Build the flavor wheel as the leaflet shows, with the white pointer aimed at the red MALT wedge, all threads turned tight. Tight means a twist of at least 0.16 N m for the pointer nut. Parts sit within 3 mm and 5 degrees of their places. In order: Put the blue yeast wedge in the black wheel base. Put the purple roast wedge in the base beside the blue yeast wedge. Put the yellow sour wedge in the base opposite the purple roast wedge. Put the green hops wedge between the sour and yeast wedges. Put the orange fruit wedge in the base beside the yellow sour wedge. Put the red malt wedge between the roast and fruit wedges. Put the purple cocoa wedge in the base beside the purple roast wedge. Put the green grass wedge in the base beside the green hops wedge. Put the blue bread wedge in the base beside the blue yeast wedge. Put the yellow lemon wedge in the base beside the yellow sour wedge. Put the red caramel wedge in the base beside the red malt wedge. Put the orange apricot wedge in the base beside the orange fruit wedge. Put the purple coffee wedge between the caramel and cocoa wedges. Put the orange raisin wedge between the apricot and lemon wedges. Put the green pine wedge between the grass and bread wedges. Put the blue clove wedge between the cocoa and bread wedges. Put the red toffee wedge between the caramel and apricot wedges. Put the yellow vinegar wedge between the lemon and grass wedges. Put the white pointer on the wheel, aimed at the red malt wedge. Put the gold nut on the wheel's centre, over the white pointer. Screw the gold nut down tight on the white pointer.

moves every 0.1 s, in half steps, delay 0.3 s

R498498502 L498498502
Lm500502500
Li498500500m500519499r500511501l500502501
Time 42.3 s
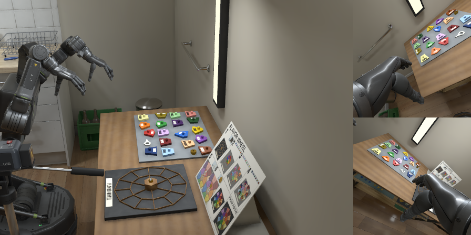C526 R375672666500600500598500518096t515488623i521606624m504606625r487607622l472604602e325686626 L391690761500600500402500482096t515512623i521394624m504394625r487393622l472396602e337662828

R496496502 Li496500500m500544485r500542494l502524507
Li495500500m502554462r502563467l506554496
Lm502539457r503548448l507560467
Li498500500m502515471l504536455
Ll501509467
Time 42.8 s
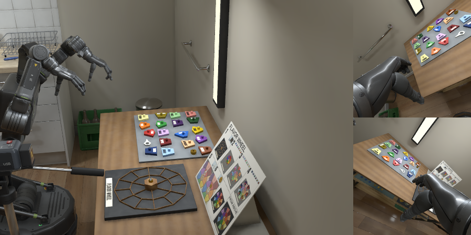C526 R375672666499600500598501518096t515488623i521606624m504606625r487607622l472604602e325686626 L391690761500600500402500482085t515512623i518395624m504430616r487426619l473413608e337662828

Lm500501494l500499486
Lm500500496r500500495l501499495
R496490502 L494488500m500500497l501499497e510508496
R492472500500500498500e494480498 L492470500500500498500r500500498e522514494
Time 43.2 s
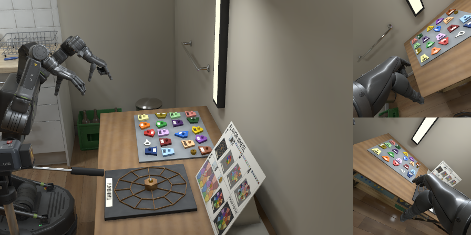C526 R375671666500600500598500518096t515488623i521606624m504606625r487607622l472604602e325686626 L391690761500600500402500482072t515512623i515395624m506456578r490460570l478462564e337662828

R490452500e492462498 L490450500r500500499e526512487
R490440500e496450500 L492440502500500498500e522506482
R494444502e500450504 L496444502e520504478
R502450504e502456504 L502454502e517506474
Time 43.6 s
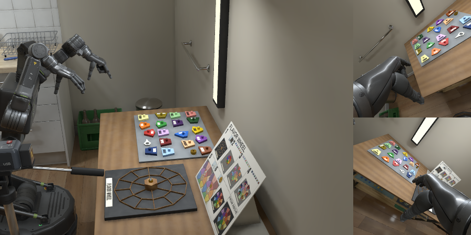C526 R375668666500600500598500519096t515488623i521606624m504606625r487607622l472604602e324685627 L391686761500600500402500482072t515512623i515394624m506456575r490460567l479461560e339663828

R506464504e500464500 L506468504e515512476
R508482504e498478498 L506486504500500502500e518524478
L502498504e514524482
Le510518488
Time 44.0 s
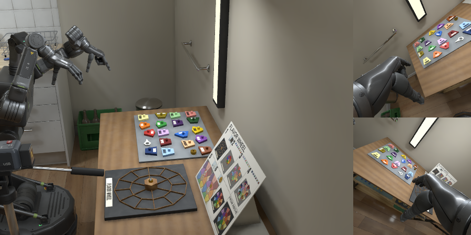C526 R374657666500600500598500519096t515488623i521606624m504606625r487607622l472604602e324673627 L390675761501600500402501482072t515512623i515394624m506456574r490460566l479461560e343664823

R498496502500500500500
hold
hold
hold
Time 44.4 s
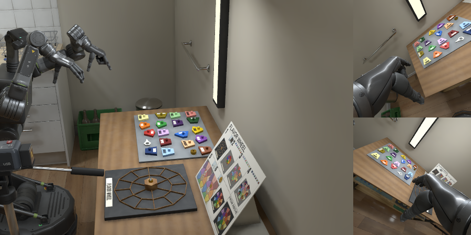C526 R376657666500600500598500518096t515488623i521606624m504606625r487607622l472604602e324672627 L391676761500600500402500482072t515512623i515394624m506456574r490460566l479461560e345668821

B503495497
B508489493
B514481488
B518474483
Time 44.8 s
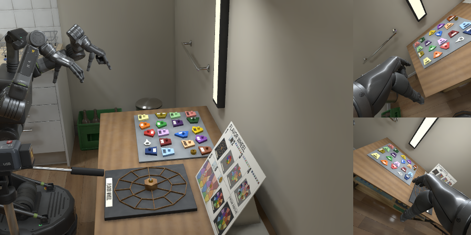C526 R375657666500600500598500518096t515488623i521606624m504606625r487607622l472604602e324672627 L391675761500600500402500482072t515512623i515394624m506456574r490460566l479461560e345668821

L504500496 B522467479
B527462475
R496498500 B531456471
B533451468
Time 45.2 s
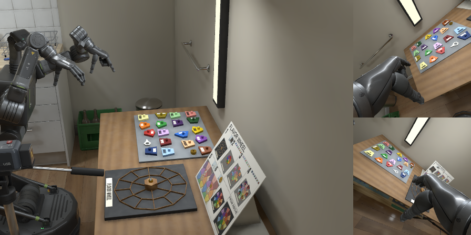C526 R379657654500600500599500514096t515488623i521606624m504606625r487607622l472604602e326672619 L399675749500600500401500486072t515512623i515394624m506456574r490460566l479461560e353668812

B536447466
B539443464
B539442463
B540440462
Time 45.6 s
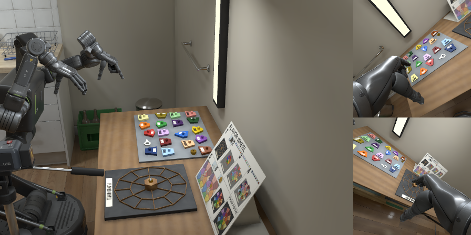C526 R387657628500600500600500506096t515488623i521606624m504606625r487607622l472604602e330672599 L414675721500600500400500494072t515512623i515394624m506456574r490460566l479461560e373668789

B540440462
B541440461
B539442462
B538444464
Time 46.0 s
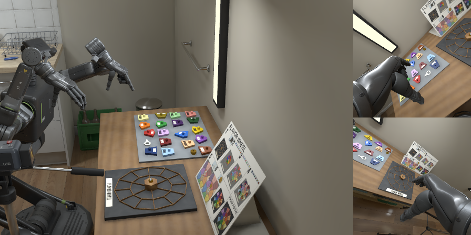C526 R393657593500600500600500495096t515488623i521606624m504606625r487607622l472604602e334672572 L431675682500600500400500505072t515512623i515394624m506456574r490460566l479461560e397668756

B536447466
B533452469
B530456472
B527461475
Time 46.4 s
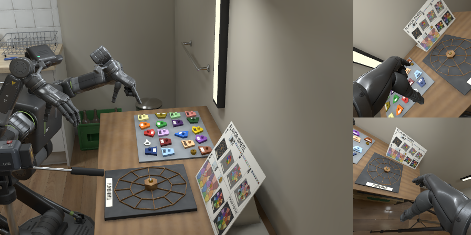C526 R396657559500600500599500484096t515488623i521606624m504606625r487607622l472604602e334672543 L443675643500600500401500516072t515512623i515394624m506456574r490460566l479461560e417668720

B523467479
B517475484
B513482488
B508489492
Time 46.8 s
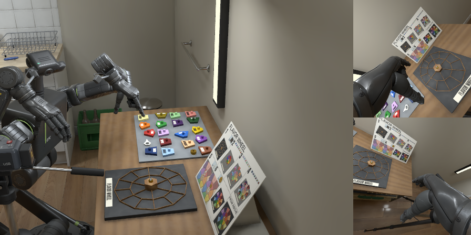C526 R395657531500600500597500476096t515488623i521606624m504606625r487607622l472604602e332672518 L449675611500600500403500525072t515512623i515394624m506456574r490460566l479461560e432668686

hold
hold
R498496506 L498498506 B500500500
R498498508 L504498514500496500500t500494502i500505502e500492510
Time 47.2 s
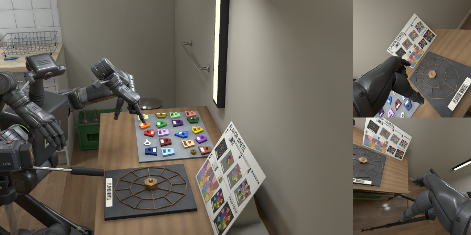C526 R394657524500600500596500473096t515488623i521606624m504606625r487607622l472604602e331671512 L450675602500600500404500527072t515512623i515394624m506456574r490460566l479461560e436668677

R498500516502500502500 L515500528500490500500t500489502i500511502e499478530
R483498552e488488504 L529498559500480500500t500489501i500511501e499466562
R464496593e478476508 L540498591500472500500t500489500i500512500e498460586
R449492621e470466511 L546498611498466500500t500491499i500510499e490456600
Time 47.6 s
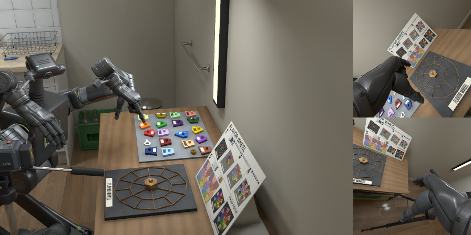C526 R394657525500600500596500473096t515488623i521606624m504606625r487607622l472604602e331672512 L451675604500600500403500525067t515509624i515398625m506456574r490460566l479461560e436668678

R445496625e480466512 L546510615498466500500t500490500i500511500e484460602
R449496617e488462516 L550532613500466500500t500489500i500512500e480464602
R454498607e496458518 L554552611502464500500t500489500i500512500e472468599
R466498585 L552564611500464500500t500490500i500512500e478486588
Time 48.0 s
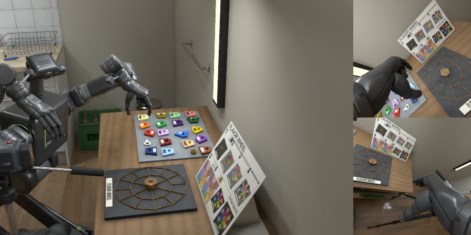C526 R387656543500600500596500473096t515488623i521606624m504606625r487607622l472604602e328667513 L459676621500600499400500507044t515494624i515414625m506456574r490460566l479461560e435660693

R475498559 L550568611500464500500t500491500i500505500e490514580
R487498530 L550570613500464500500t500496500e498536576
R494498512 L552572613500464500500t501493498i501510498m500500499r500500499l500500499e499544568
L552572613500464500500t500499500i500502500m500501500r500499500l499500500e495544566
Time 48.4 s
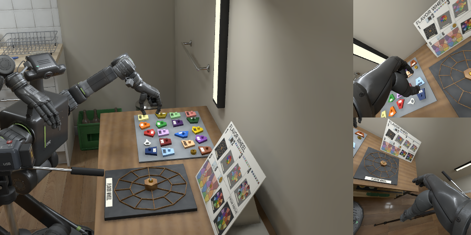C526 R379656561500600500596500473096t515488623i521606624m504606625r487607622l472604602e327660517 L470686643500600499402500482024t515481625i515429625m506456574r490460566l479461560e431655713

L552572611502466500500t500495499i500504499m500500499l500501500e495544558
L550570611502466500500t501484496i502513496m500500498r500500498l500500498e493544554
L550570613500464500500t500499500i500501500m500499500r500501500l501500500e491542550
L550570613500464500500t499505502i498493502m500500501r500500501l500500501e491540544
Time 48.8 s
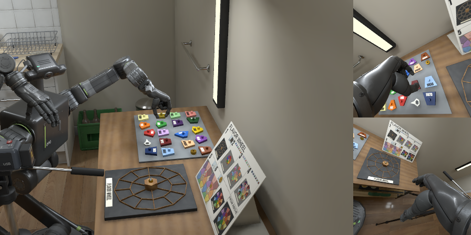C526 R379656564499600501596501473096t515488623i521606624m504606625r487607622l472604602e327658517 L480701664500600499409500459016t516476624i516434625m506457574r490460566l478461559e430663727

L552570613500464500500t499509502e491538538
L552570611500464498500m500500501e495538532
L550572611502464498500e495540526
L544570597502468498500e498532516
